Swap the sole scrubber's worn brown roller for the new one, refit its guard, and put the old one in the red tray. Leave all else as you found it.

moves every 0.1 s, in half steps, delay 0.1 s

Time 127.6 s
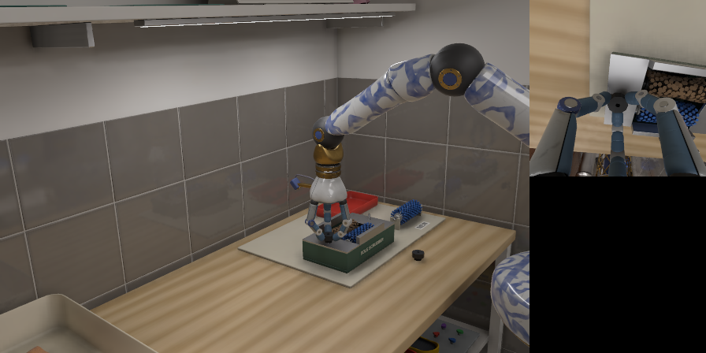C517 R535626543500600500578500563024t500481646i517511646m483510646e590525496

R500498502502380500500
R500498500502380500500
R500498500500380500500
R500498502500380500500
R500498502502380500500
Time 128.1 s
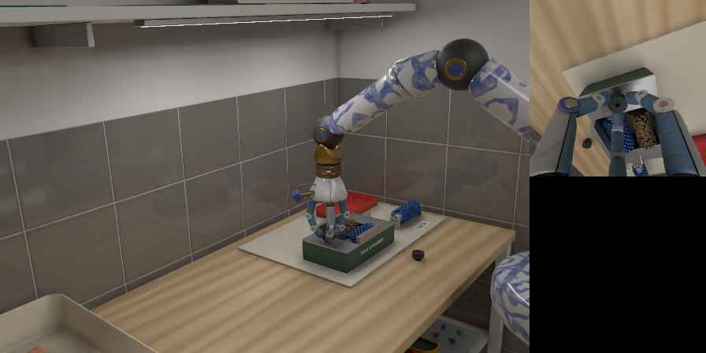C517 R535626543500600500489500599023t500481646i517510646m483510646e594524502

R500498500502380500500
R500498500500382500500
R500498500500380500500
R500498500502378500500
R500498500502380500500
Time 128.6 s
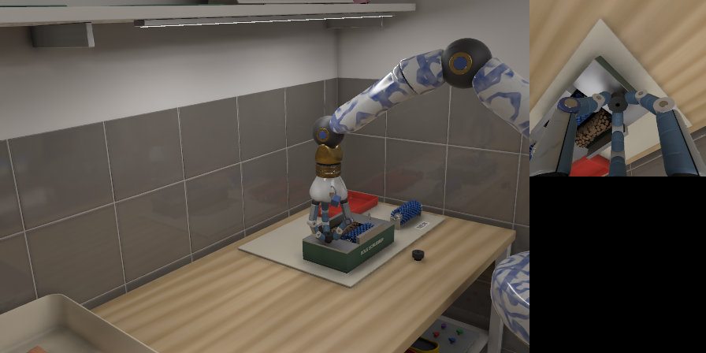C517 R535626543500600500406500534023t500481646i517510646m483510646e598524509

R502498500500380500500
R502498501500380500500i487490493
R502498501502380500500
R500498500502382500500
R500498500500380500500
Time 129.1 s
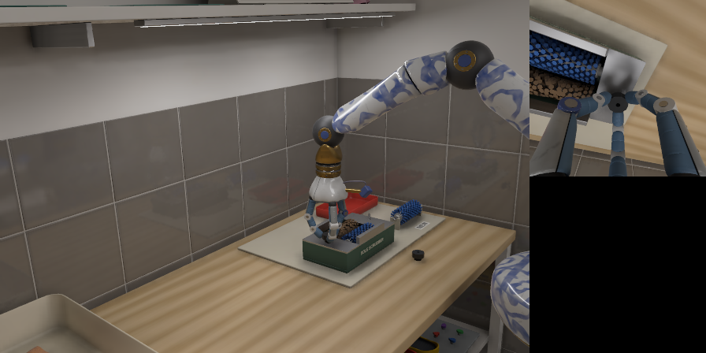C517 R535626543500600500436500423023t500481646i517510646m483510646e603527517

R502498500500380500500
R502498500502382501500
R502500500502380500500
R502500501500382500500
R500500500500382500500
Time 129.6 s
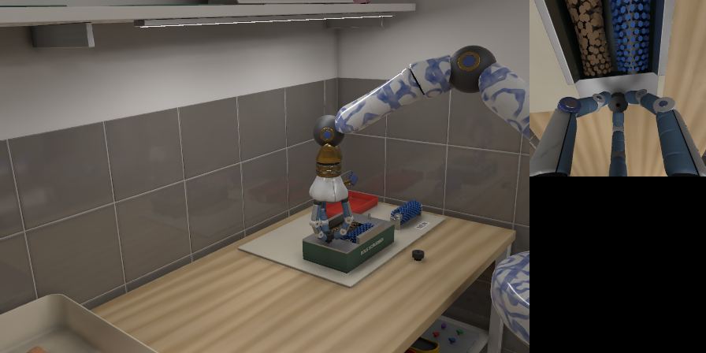C517 R535625543500600500532500405023t500481646i518510646m483511646e607529522

R502500500502382500500
R502500500502388500500
R502496501500428500500i487490492m514491492
R500494502
R500492500500496500500
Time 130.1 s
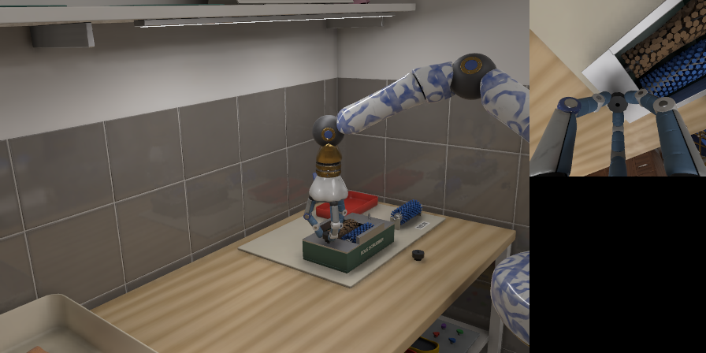C517 R535625543500600500596500473023t500481646i518509646m483510646e610533528

R500492500t500512494m513491493
Rt500508496i492493496m508493496
hold
Rm508494496
Rt500509496
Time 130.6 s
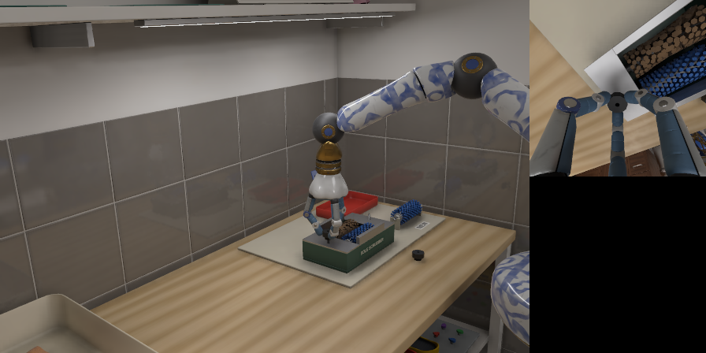C517 R535624543500600500596500473024t500480646i518509646m483510646e610533528

hold
hold
R500478500500502500500
R505458497500506500500
R525454484500520500500
R546462470500534500500
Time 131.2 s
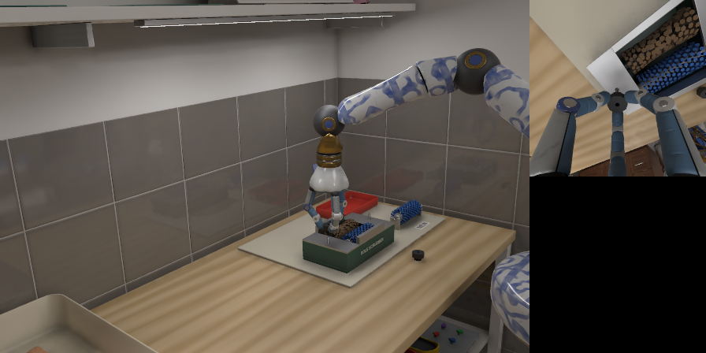C517 R536618542500600500595500470024t500480646i518509646m483510646e611530527

R566478457498544500500t500510496i490494495m509493496
R578494450498546500500t500511495i489493494m510492495
R583502445498546499500t500513494i487492493m512491494
R585506444498548499500i487491493m513491493
R580520448500548498500
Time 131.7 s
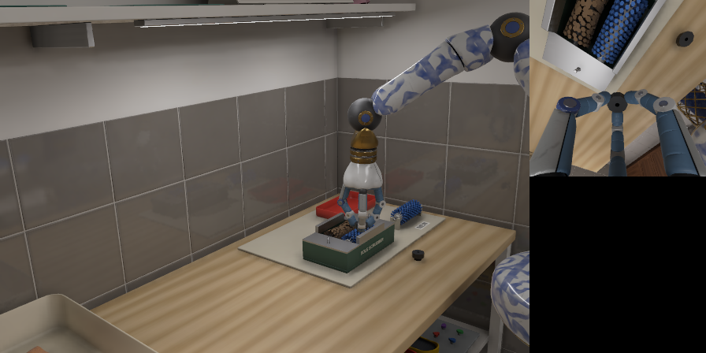C517 R557615528499600500572501431024t500480646i517509646m483509646e627510515

R571540454500546498500
R544566471498546499500
R519584487498544499500
R505584497498532499500
R501574498500520500500
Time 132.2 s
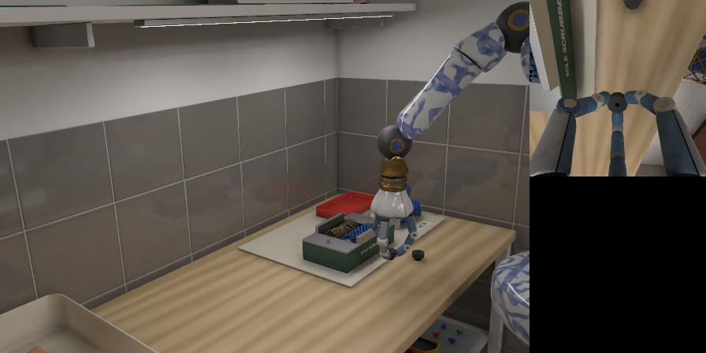C517 R568633521500600499540499408024t500480646i517509646m483509646e623511514

R502560500500510500500
R500542500
R500522500
Rt500509496i493493496m508494496
hold
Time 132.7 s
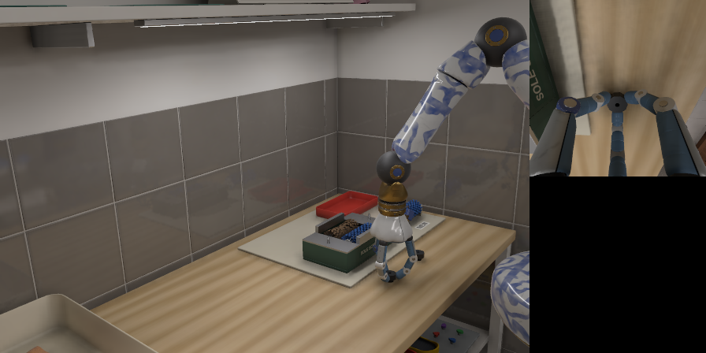C517 R568642521500600499536499407024t500480646i517509646m483509646e618515516

hold
Rt500507497i494495497m506495497
Rt500502499i498498499m502498499
Rt500499500i500501500m499500500
Rt500499500i501501500m499501500
Rt500498500i502501500m498501500
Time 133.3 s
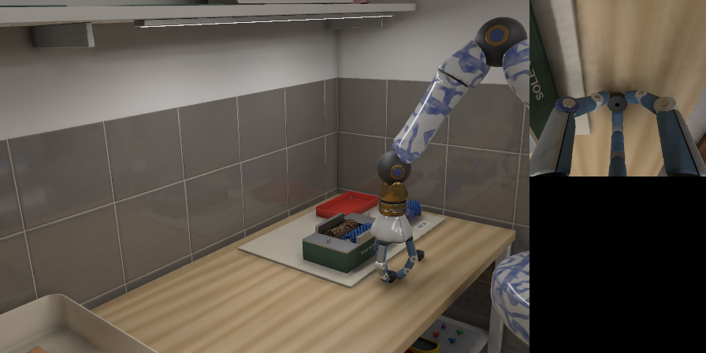C517 R568642521500600500536499407027t500478646i519510646m482510646e618515516

Rt500498500i502501500m498501500
R500498500t500494500i505503500m495503500
R500494500t500489500i510506500m490506500
R500476500t500484500i514508500m486508500
R500452500500502500500t500482500i516510500m484510500
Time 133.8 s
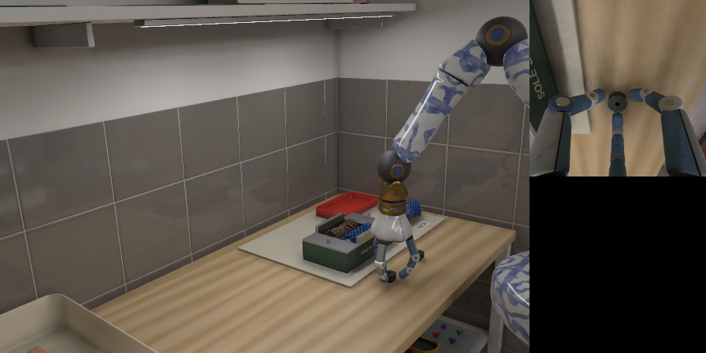C517 R568640521500600499536499407049t500467646i528516646m472516646e619514516

R500426500500516502500t500482500i517510500m483510500
R499408504500532500500t500482500i517510500m483510500
R496406526500546500500t500482500i517510500m483510500
R490418552498554500500t500482500i516510500m484510500
R484448578498556500500t500482500i516509500m484509500
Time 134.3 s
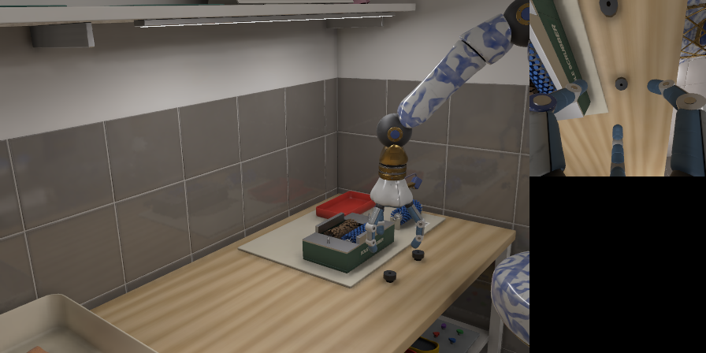C517 R567620524499600500510500401101t500441647i551529646m450529647e627506508

R479474600500558498500t500485501i516509500m484509500
R477494609500558498500t500489501i513507500m487508500
R477502609500556500500t500491500
R481504606500554500500i503502500m497502500
R481504599502552500500
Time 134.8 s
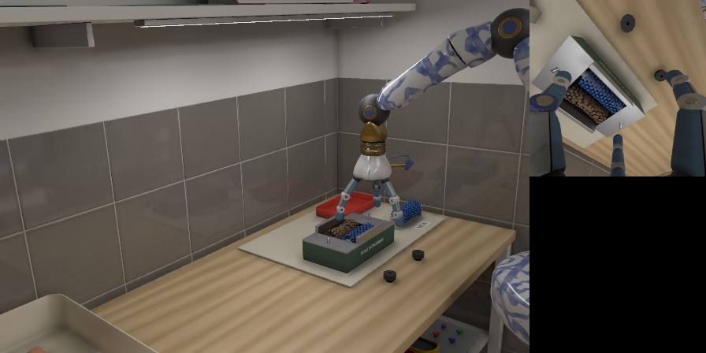C517 R561615554500600499454499411142t500418647i571541646m429541647e623514518

R484504584502544501500
R488502561502532501500
R494500532502518501500
R497500511
hold
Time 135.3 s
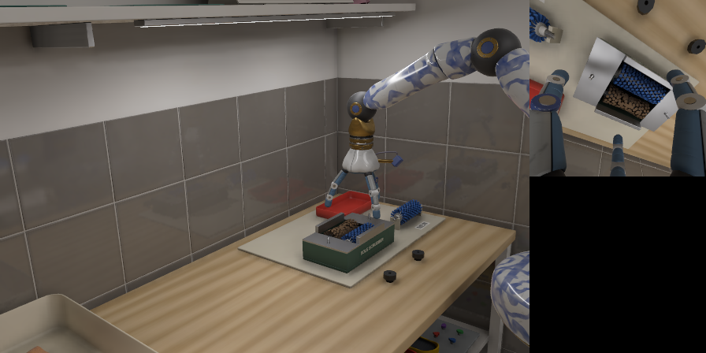C517 R559616567500600500433500426142t500418647i571541646m429541647e619521523

hold
R500500500500500500500t500492496i507504496m493504496
Rt500479487i513507492m487507492
Rt500472480
hold
hold
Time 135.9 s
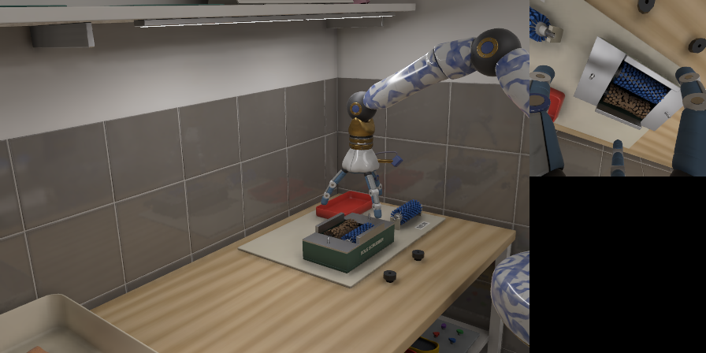C517 R558616567500600500433500426142t500399635i581547641m419547641e618521523

hold
hold
hold
hold
R500516500
R498532500
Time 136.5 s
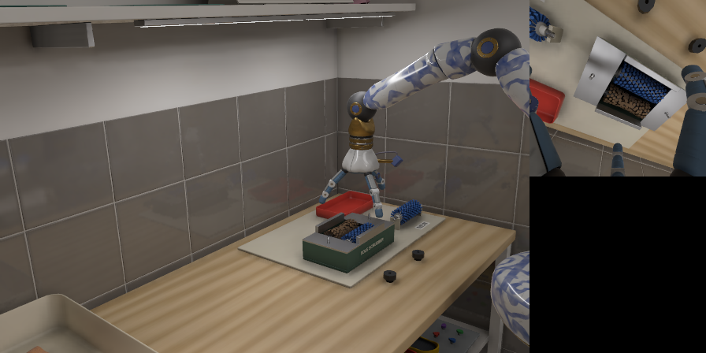C517 R558616567500600500433500426142t500388626i584548639m416548639e618521523

R498540500
R498540500500498500500
R498534500
R498528500
R498520500
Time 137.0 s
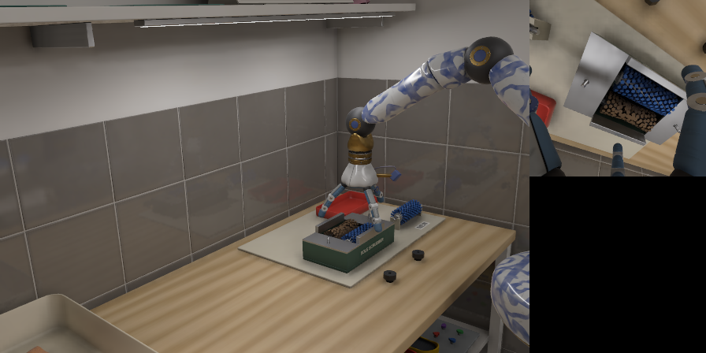C517 R558627568500600500434500425142t500388626i584548639m416548639e616525526

R500514500
hold
hold
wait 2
Ri494497504m505497504
Ri483491507m516491507
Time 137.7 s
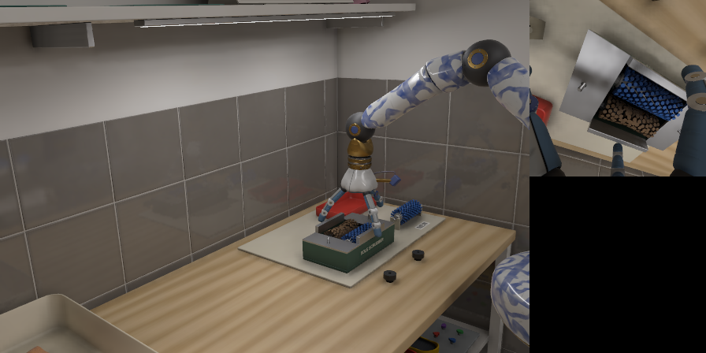C517 R558629568500600500434500425142t500388626i584548639m416548639e616526526

Ri483491507m516491507
Ri485492505m513492505
Ri483491504m515492504
R500500500i478490505m520491505
Ri479491504
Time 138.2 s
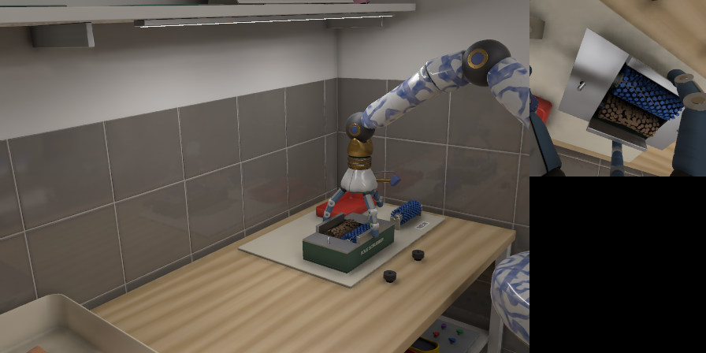C517 R558629567500600500434500425142t500388626i572540644m427540644e616526526

Ri480493504m519495504
Ri480494504
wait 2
R500498500
R498498499
R500494498
R500488498
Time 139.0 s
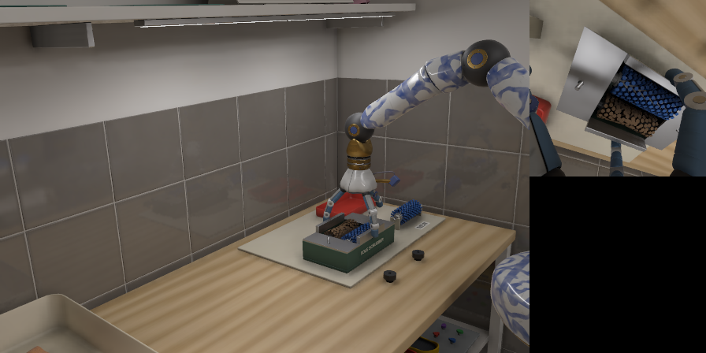C517 R557629567500600500434500425142t500388626i571537644m428538644e615526526

R500482500
R500480500
R502476500
R502470500
R502468501
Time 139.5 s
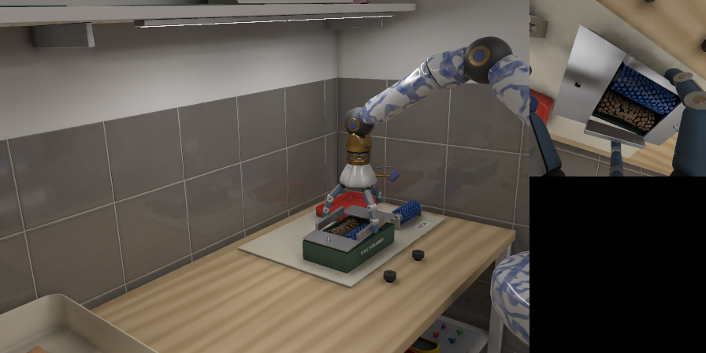C517 R557625567500600500434500425142t500388626i571536644m428538644e616524525

R500468502
R500474500
R500482500
R500488500
hold
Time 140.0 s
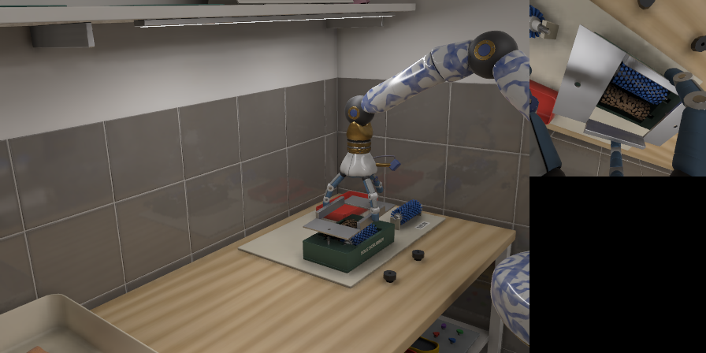C517 R557618567500600500434500425142t500388626i571536644m428537644e617522523

R500498498
hold
hold
hold
R486498483
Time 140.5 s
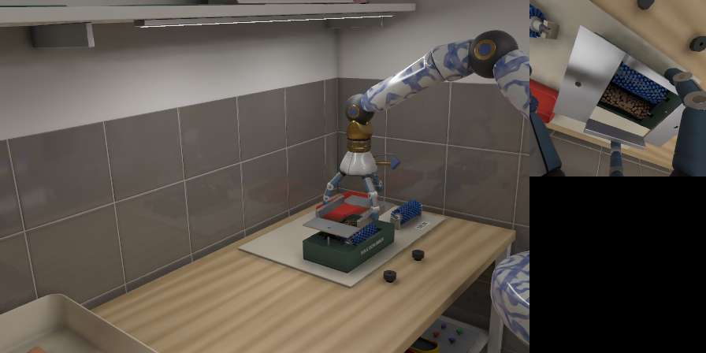C517 R557617567500600500434500425142t500388626i571536644m428537644e617522523

R469498464498500500500
R452498446
R441498436499500502500
R435498427497500503500
R432498424497502503500
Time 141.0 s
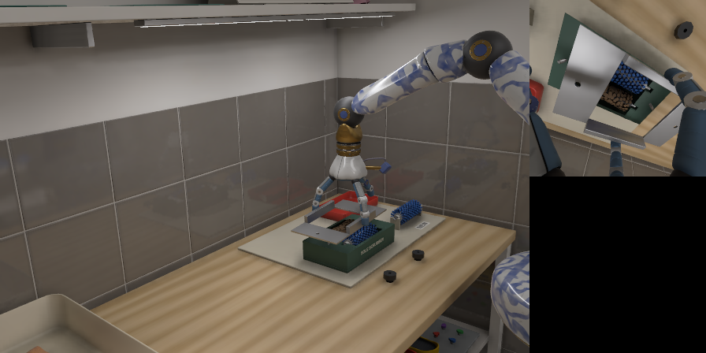C517 R548618557499600499434499425142t500388626i571536644m428537644e612522519

R432498424497502503500
R432498424
R432498424497500503500
R432498422
R432498422497500503500
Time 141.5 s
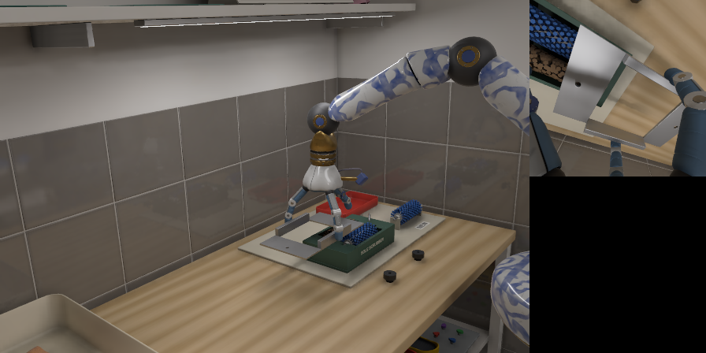C517 R527618534498600497433496426142t500388626i571536644m428537644e599525511

R432500424
R432510426497500505500
R438526431
R455554449
R474580471
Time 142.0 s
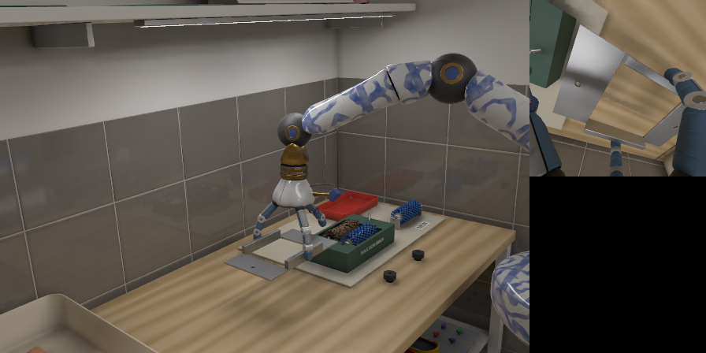C517 R511620516496600495433494426142t500388626i571536644m428537644e589532504

R489588488
R497582497
R500562500
R502544501
R500520502
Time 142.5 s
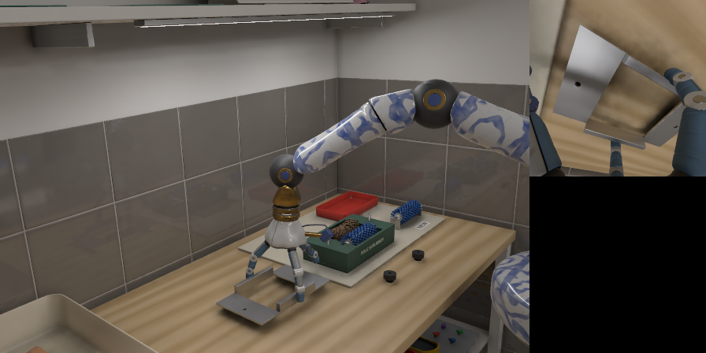C517 R507642512496600495433494426142t500388626i571536644m428537644e582544504

hold
R500498500
hold
Ri507504498m494504497
Ri518511490m483510490
Ri521513488m481511489
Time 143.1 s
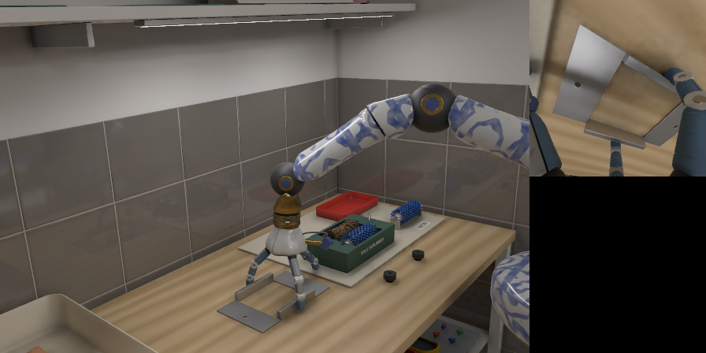C517 R507644512496600495433493426142t500388626i574537644m426538643e582545504

Ri517512488m485510490
Ri503505498m497504498
Ri495501504m504501503
Ri493499506m506499505
Ri495499504
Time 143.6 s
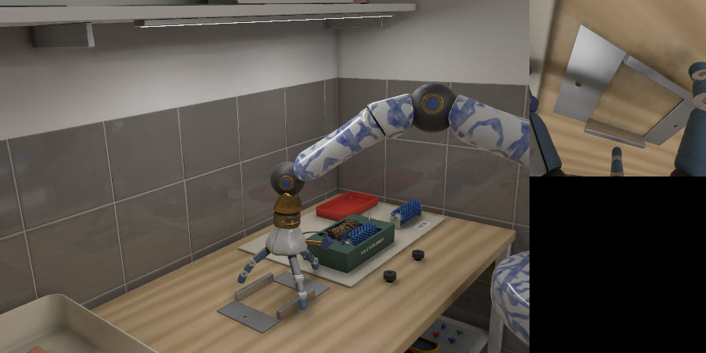C517 R507644512495600495433493426142t500388626i587549636m413549636e582545504

Ri497499502
hold
R500500500
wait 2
R500478500t500535520i482490508m518491508
R500452500500502500500t500541524i471484513m529484513
R502430500502514501500t500526515i488493506m513493506
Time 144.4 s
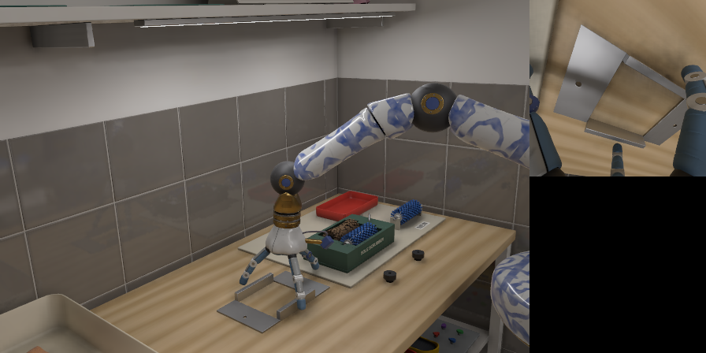C517 R507641512495600495433493426142t500405638i576544643m424544643e583542504

R502416500503530503500t500512506i487493505m513492505
R502406500504554507500t500525505i466481502m534481502
R504408501505574513500t500500499i502501498m497502498
R508410508506584517500t500507501i489494501m511494501
R518416522503586520500t500486495i520512495m480512495
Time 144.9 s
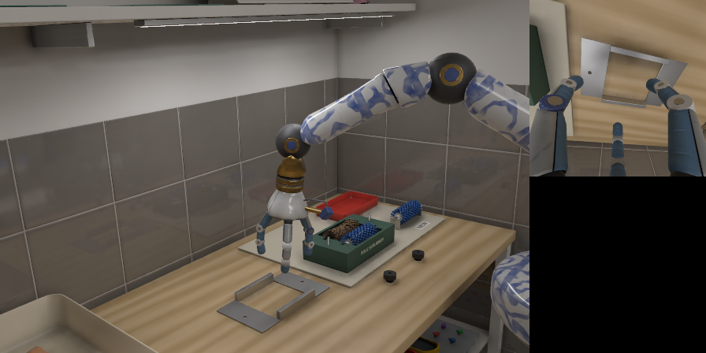C517 R508618513487599503408489463108t500433650i551530651m449530651e591524496

R529434544499586521500t500492497
R540454562497584523500i514508496
R544476570496582526500m494503498
R547492575495582528500
R550500576491580531500
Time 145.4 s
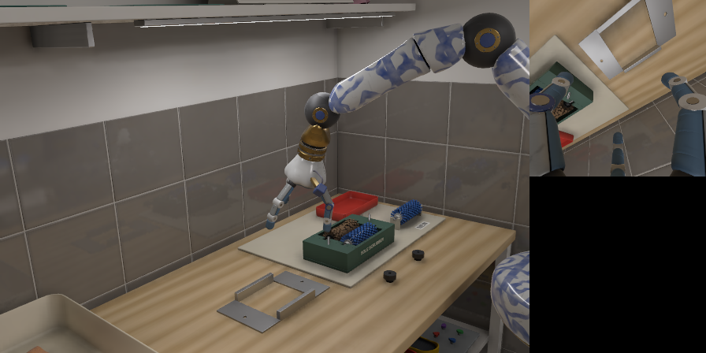C517 R515606525475595517410471532137t500423647i566538647m434538647e601512491

R552502578490580535500
R550502578489578538500
R548502577487576538500
R550502576483574541500
R549502574481570542500
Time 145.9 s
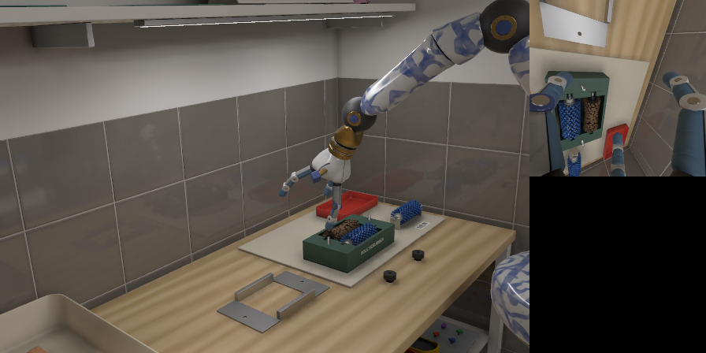C517 R529606548461586532476457587138t500423647i566539647m434538647e610506490

R543504566484558537500
R534508555487546530500
R533514550491530521500
R530524548497516511500
R523536536
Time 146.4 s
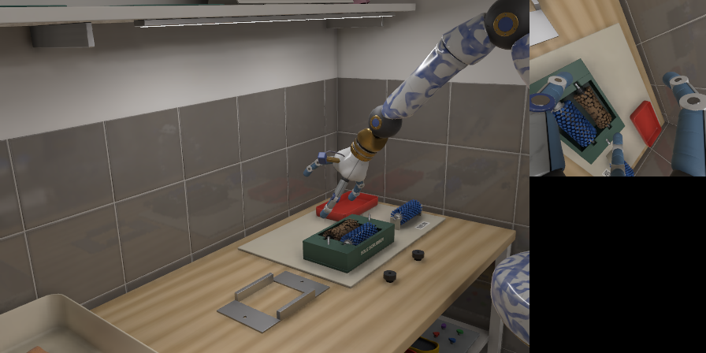C517 R539608563454579540525468591138t500423647i566539647m434538647e614506496

R511542518500500500500
R503528505
R500510502
hold
hold
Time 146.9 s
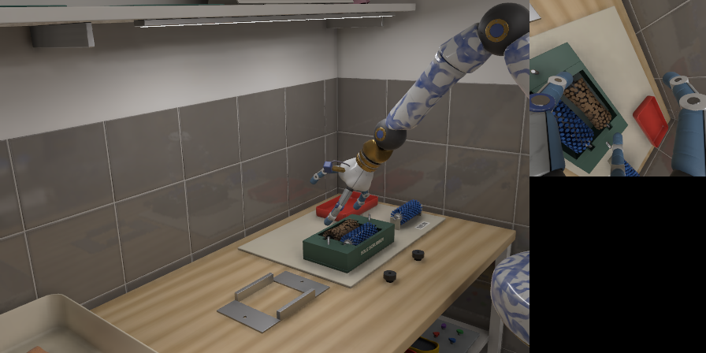C517 R542615569454579541528469591138t500423647i566539647m434538647e614509503

hold
R500514498
R501530498
R502534500
R502530501
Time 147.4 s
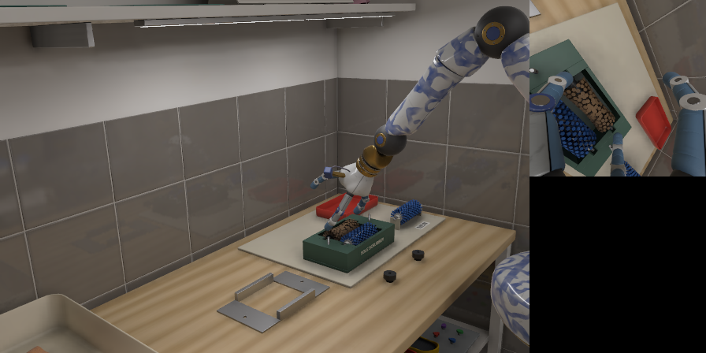C517 R542620568454579541528469591138t500423647i566539647m434538647e613511506

R502524500
R500516500
hold
hold
hold
Rt500507500i495497500m505497500
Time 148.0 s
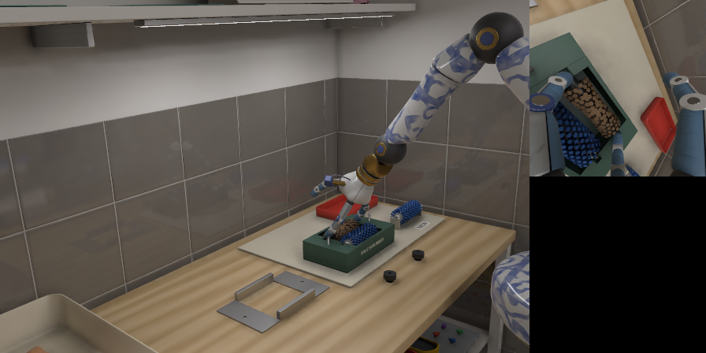C517 R542624568454579541528469591138t500423647i566539647m434538647e612513508

Rt500512500i490494500m510494500
Rt500512500i490494500m510494500
Rt500508500i490494500m510494500
Rt500498501i497498501m505496501
Rt500505502i490494502m513490502
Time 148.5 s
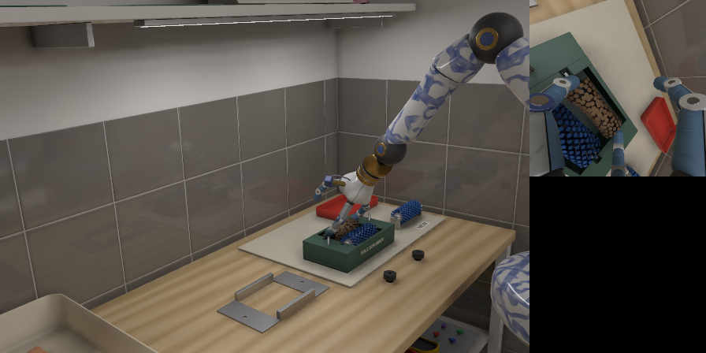C517 R542624568454579541528469591116t500432647i554531647m442535646e612513508

Rt500515502i482489501m522484502
R500496500t500519502i480488500m522484501
R500486500t500523500i481489497m526481498
R500472500t500525499i488493497m525479498
R500452500t500520499i496498498m522478498
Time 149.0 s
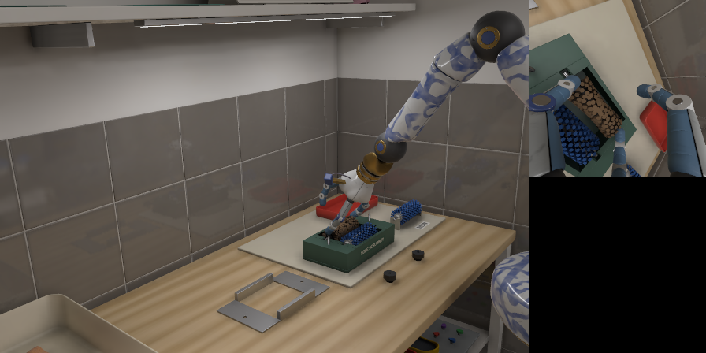C517 R542621568454579541528469591094t500435647i530517646m449538647e612511506

R500440500t500514500i506504501m511477500
R502436500t500510501i512507502m506479500
R500446500t501508501i513508502m504483501
R500468502t501507501i511506501m504487501
R500490500t501506501i509505500m505490501
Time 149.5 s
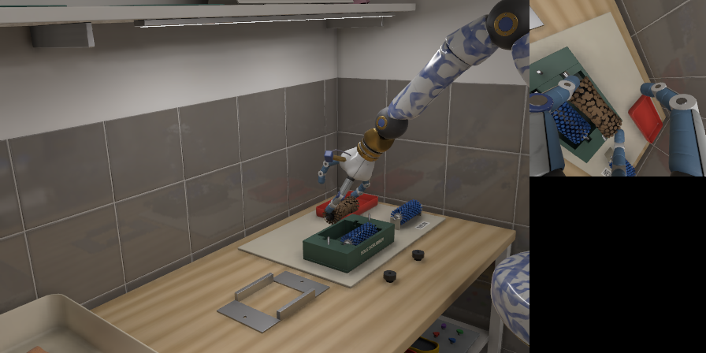C517 R542607568454578541528469591105t500433646i541524648m444535646e616506500

Rt500505501m506491501
Ri505503499m505492501
R501500504t500510501i498499500m510489501
R505500521500500502500t500517501i489494499m518484500
R510500543t500524500i480488497m527479498
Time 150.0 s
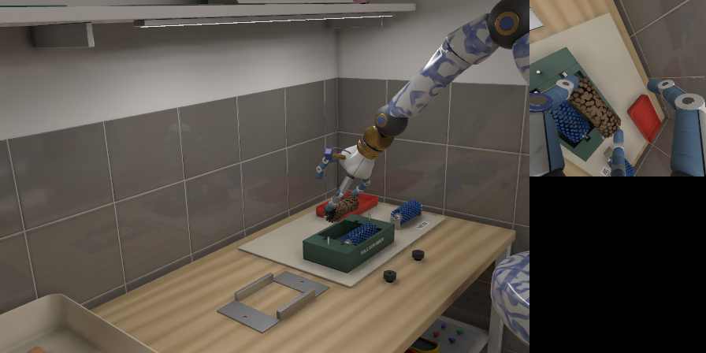C517 R542607570454578541528469591108t500432646i545526647m444535646e617506501

R519500568503500503500i483490497m526478498
R522500583503502503500t501519500i493496499m519478499
R525500595503502505500t501514501i506503502m511478500
R524498599503500505500t501510501i512507502m506481501
R527498601505500505500t501508501i513508502m505485501
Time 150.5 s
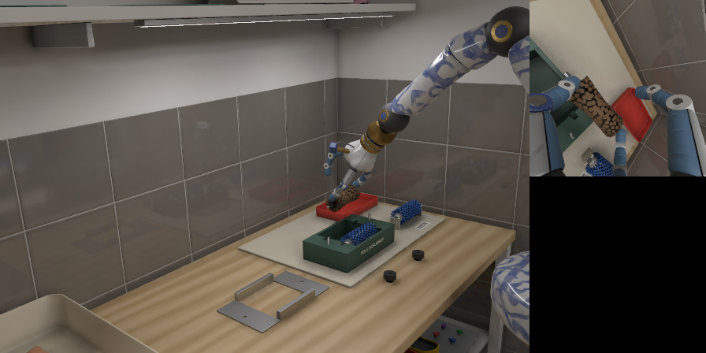C517 R547607590452576543530468590098t500433646i534519646m447536646e622511513

R526498599505500505500t501507501i511506500m505488501
R524500597505500505500t501506501i508505500m506490501
R524500597505502505500t500506501i506503500m506492501
R526502599505502505500t500506501i504503500m505493501
R526508597503500505500t500509501i499500500m507490501
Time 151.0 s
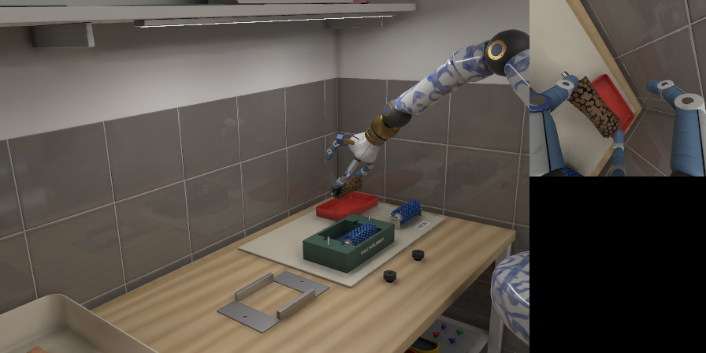C517 R554607616449573546532466589111t500431646i548528647m444534646e629522529

R522528589503500503500t500515502i491495500m515486501
R519548578t500522501i482490498m524480499
R509564547502500501500t500524500i481489497m527478498
R505572521t500522500i488493498m524477498
R501564506t501516501i502501501m514478500
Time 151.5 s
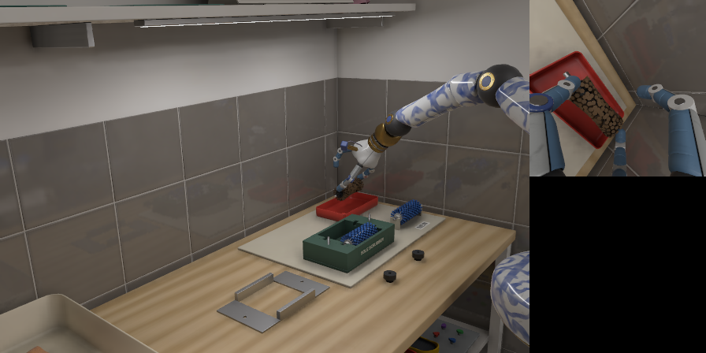C517 R559619636447571547532465588095t500434647i531518645m448537646e631540542

R500544500t501511501i510506502m508479501
R500524498t501509501i513507502m505483501
Rt501508501i512506501m505487501
Rt501507501i509505500m506490501
Rt501506501i507504500m506491501
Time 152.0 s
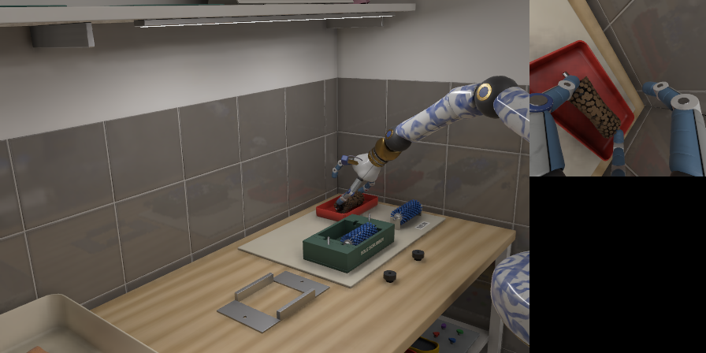C517 R559627636447570547532465588108t500432646i544525647m443535646e631547545

Rt500505501i505503500m506492501
Rt500507501i502501500m507491501
Rt500504501i499500500m504495501
R500498500500502500500t500501500i498499500m500501500
Rt500499500i499500500m499501500
